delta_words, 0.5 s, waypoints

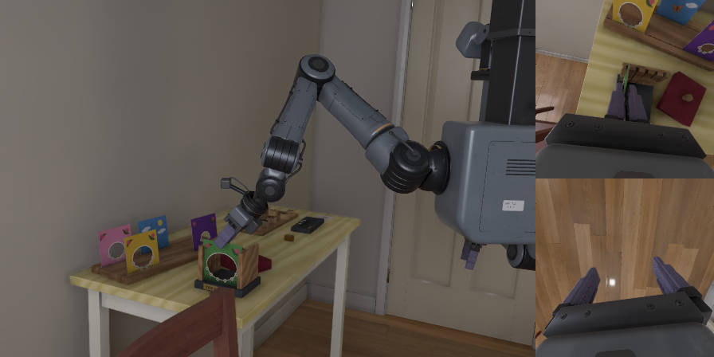R 772 632 1836, -14 99 3, 20 0 98, 94. L -100 405 1260, -57 79 24, 40 1 92, 10. Base. Camera 1338, 1 19 98, 100 -4 0

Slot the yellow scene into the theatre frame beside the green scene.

R right 0 L left 58 up 39 away 21 tipaway 1 ccw 22 open 40
